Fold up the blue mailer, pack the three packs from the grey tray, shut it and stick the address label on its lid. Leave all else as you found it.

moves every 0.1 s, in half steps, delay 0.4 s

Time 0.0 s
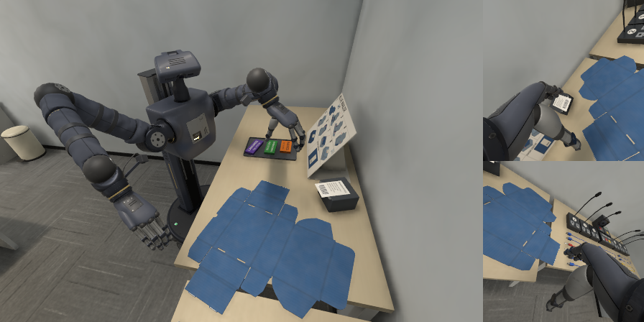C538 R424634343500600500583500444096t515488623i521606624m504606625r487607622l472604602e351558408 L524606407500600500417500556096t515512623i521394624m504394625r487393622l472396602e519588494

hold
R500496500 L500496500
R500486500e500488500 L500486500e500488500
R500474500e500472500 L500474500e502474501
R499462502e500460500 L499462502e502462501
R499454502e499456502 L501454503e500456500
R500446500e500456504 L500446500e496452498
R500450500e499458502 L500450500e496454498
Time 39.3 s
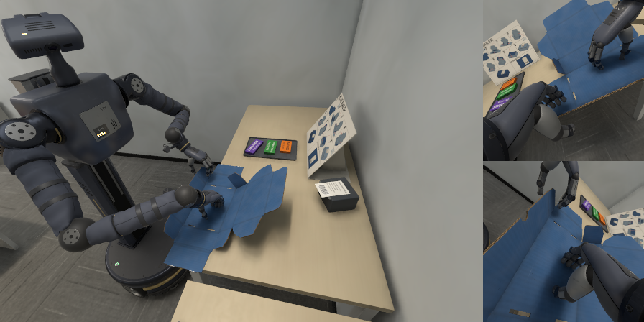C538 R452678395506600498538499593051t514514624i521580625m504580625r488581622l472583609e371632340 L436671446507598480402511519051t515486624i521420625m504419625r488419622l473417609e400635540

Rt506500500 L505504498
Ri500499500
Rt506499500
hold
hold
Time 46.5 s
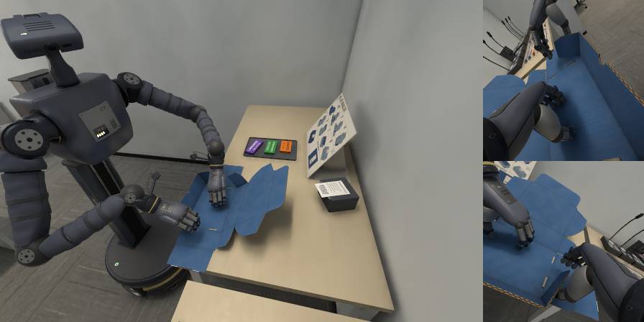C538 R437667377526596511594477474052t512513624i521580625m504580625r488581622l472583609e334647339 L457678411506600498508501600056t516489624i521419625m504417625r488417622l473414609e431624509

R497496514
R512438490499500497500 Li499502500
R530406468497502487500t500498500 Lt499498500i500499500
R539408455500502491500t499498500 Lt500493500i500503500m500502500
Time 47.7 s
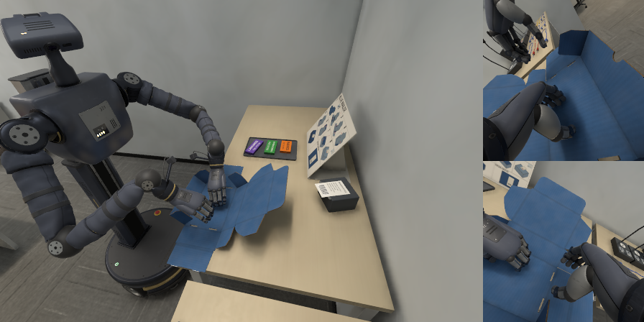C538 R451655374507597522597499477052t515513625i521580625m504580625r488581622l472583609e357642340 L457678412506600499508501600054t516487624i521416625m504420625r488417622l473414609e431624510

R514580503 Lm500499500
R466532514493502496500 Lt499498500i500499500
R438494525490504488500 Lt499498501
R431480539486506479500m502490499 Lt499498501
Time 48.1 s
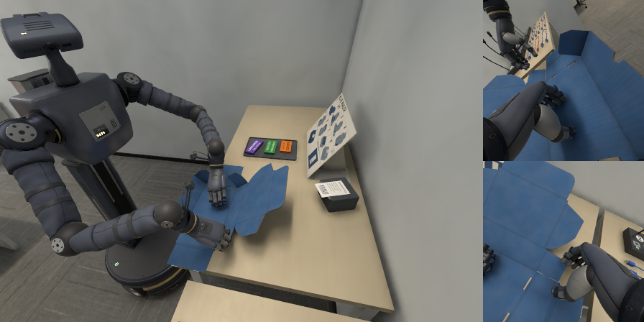C538 R465664355492594534597515482052t515513625i521580625m504580625r488581622l472583609e368634339 L457678412506600498508501600056t516489624i521418625m504418625r488417622l473414609e431624510

R440480559485506477500m503486499
R457486579487506478500m503483498
R480496591489504483500m503482498 Lt499490500i500499500m500501500
R505498583492504485500m500498500 Lt499486500i500502500m500502500
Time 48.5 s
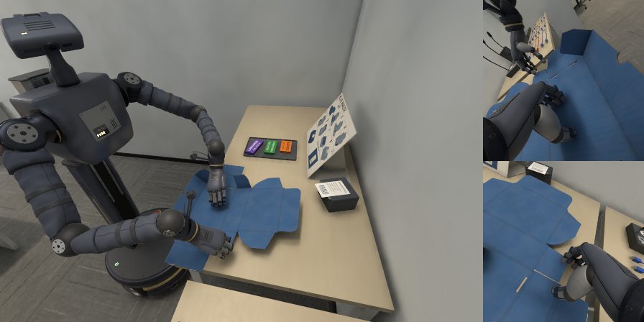C538 R461671356497595530597509480058t515513625i520580625m502591626r488581622l472583609e361639339 L457678411506600498508501600058t516491624i521419625m504418625r488417622l473414609e431624510

R521514574496502487500m500504501 Lt499485500
R533528564496502487500m500506501e513520545 Lt499487500
R536536548497502489500 Lt499489500i499502500
R536538530498502490500 Lt499490500i499501500m500499500
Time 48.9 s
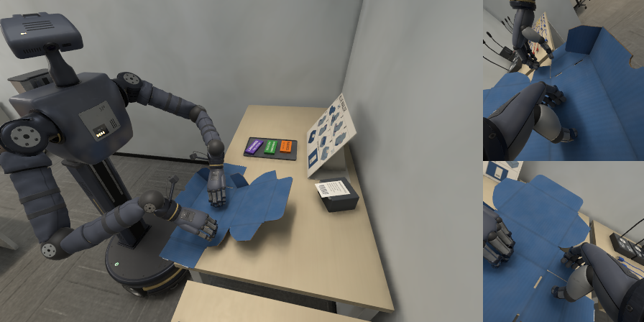C538 R453667370516597518596489474050t515513625i520580625m504575624r488581622l472583609e348647343 L457678412506600498508501600061t516494624i521418625m504418625r488417622l473414609e431624509

R518498514 L502496505t499492500
R489434499502500501500 L501446507497498501500
R475400492498490504500 L498396508495498497500t499498500i500500501m500499500
R471406490493474505500 L488378519496502494500t499503500i500499500m500498500
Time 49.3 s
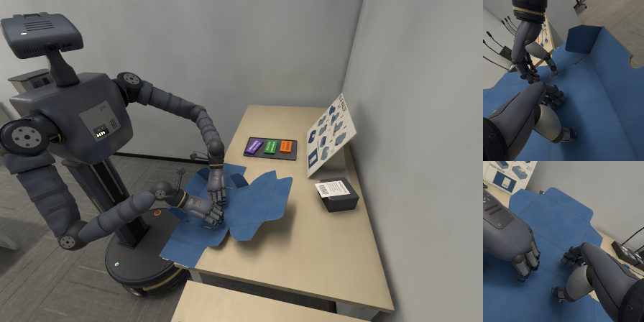C538 R458671384526596514594479473052t515513625i520580625m504580625r488581622l472583609e351651353 L457678412506600499508501600059t517493624i521418625m504419625r488417622l473414609e431624510

R484436487491458504500 L470408545496514482500
R499474484489446503500 L449456577495528466500t500503500m500499500
R508496484487440504500 L433488601493536456500
R510498485485436503500 L429500608492538453500
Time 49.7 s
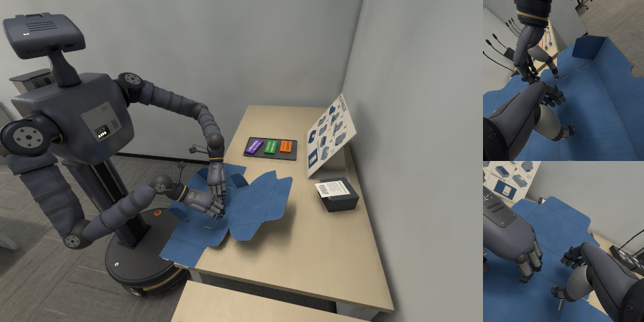C538 R458661384527595515594478475052t515513625i520580625m504580625r488581622l472583609e354650352 L457667413506600498507502600052t516486624i521418625m504418625r488417622l473414609e433620513

R510498485486436502500 L446502580493528465500
R509500482487438503500 L476502535497514485500
R511502483487438503500
R511504483487438503500 L502504496
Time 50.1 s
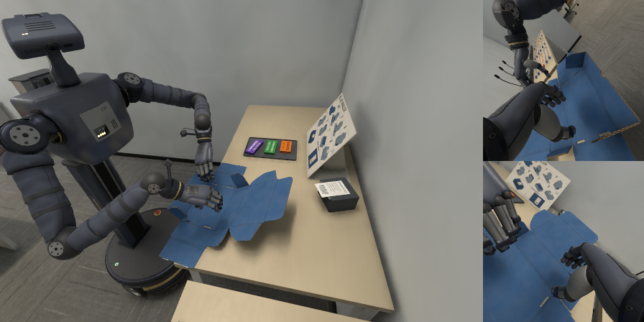C538 R457653381518597514597480514052t515513625i520580625m504581625r488581622l472583609e357640338 L448654428528596491525502597056t515489624i521418625m504417625r488417622l473414609e427614532

R509500487486438502500
R508498488486436502500
R508498488486436502500
R509500487486438502500
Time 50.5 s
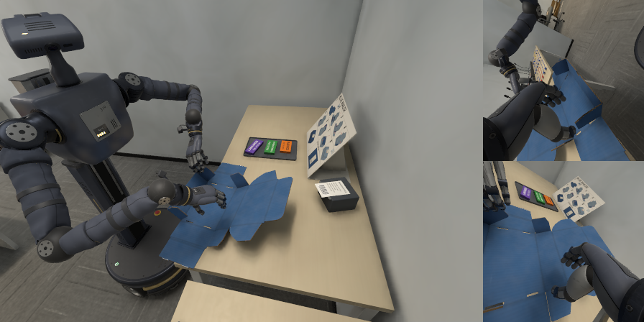C538 R458652378510599510579486559052t515513625i521580625m504581625r488581622l472583609e364630331 L442653438541589483538500592057t515489624i521418625m504417625r488417622l473414609e419609545

R505500489490454502500
R503500495496480500500
R501500498498496499500
hold
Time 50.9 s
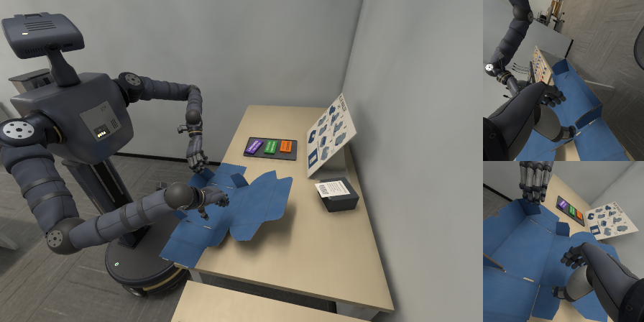C538 R460652375505600503543495590052t515513625i521580625m504581625r488581622l472583609e376622333 L442654438541590483538500592057t515489624i521418625m504417625r488417622l473414609e419609545

hold
hold
R497500501
R495500502 L499500502
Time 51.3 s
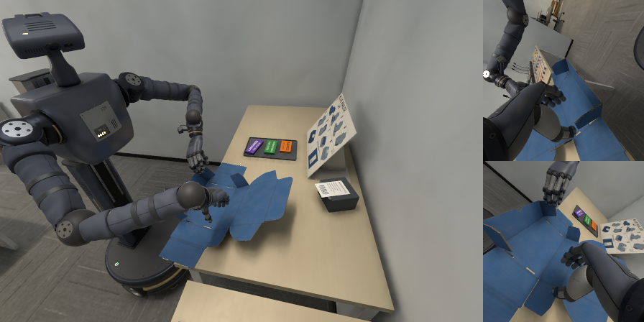C538 R461652373504600499523500597052t515513625i520580625m504581625r488581622l472583609e381618336 L442654438541590483538500592057t515489624i521418625m504417625r488417622l473414609e419609545

L497498501
hold
L500500500
hold
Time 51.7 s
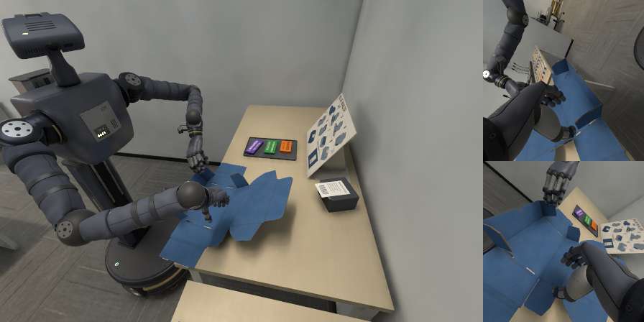C538 R461652373504600499523500597052t515513625i520580625m504581625r488581622l472583609e381618336 L442654438541590483538500592057t515489624i521418625m504417625r488417622l473414609e419609545

R500500496501508503500 L506500492502498505500t500499500r500503500l500503500
R506500480503538508500 L532502456505488521500t500493500i500503500m500502500e542516443
R511502465504568513500 L560504418510478539500t500498500i500502500m500503500r500502500
R516504456507580517500 L571508401512474547500t500492500i500505500
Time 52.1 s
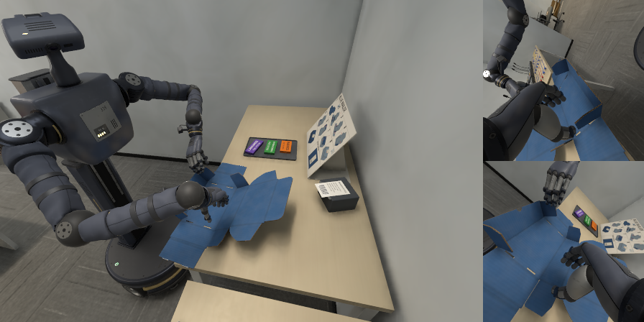C538 R461652373504600499523500597052t515513625i520580625m504581625r488581622l472583609e381618335 L442653438541590483538500592057t515489624i521418625m504417625r488417622l473414609e419609545

R514504455508582520500 L562518408509476543500t500502500i501500500m500501500
R512500459506582519500 L539552441506484528500t500502500
R510498463505582516500 L518586473503492513500i500498500
R510498463505582516500 L507594495
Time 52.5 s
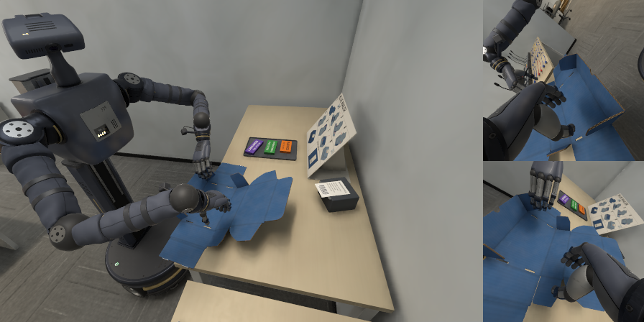C538 R462652368497600501556501583052t515513625i520580625m504581625r488581622l472583609e378619333 L450655427523597491527502596051t515485624i521420625m504419625r488419622l473417609e427613533

R511502461506582519500 L502582501
R512504459506582519500 L500558500500500500500
R510502463505574516500 L500536500500498500500
R506498479503544508500 L504516500498494499500
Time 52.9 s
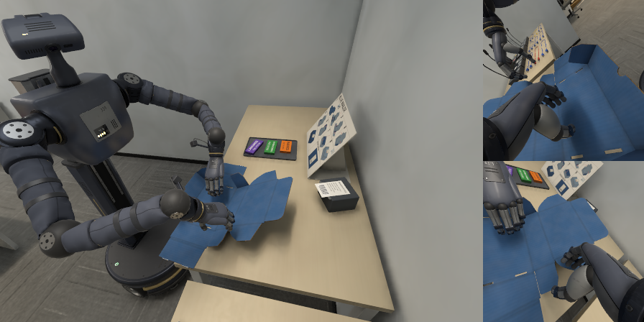C538 R464653360487598512593508535052t515513625i520580625m504581625r488581622l472583609e373621330 L457668415505600497517502599051t515486624i521420625m504420625r488419622l473417609e433619514

R503500495501514503500 L508514502500492500500
R503502499 L511516501500490500500
R503502499 L512516499500492500500t498499500
L506524501498496499500
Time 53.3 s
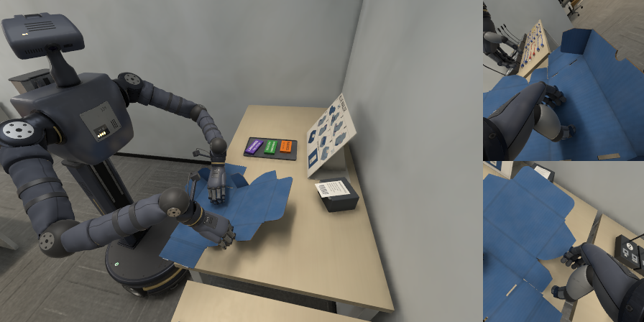C538 R466653352485596525596520481052t515513625i520580625m504581625r488581622l472583609e373621330 L457678415505600497516502599053t515487624i521420625m504420625r488419622l473417609e431624512

L503530504t496498500
L502530505
Lt495496501
Lt495496501
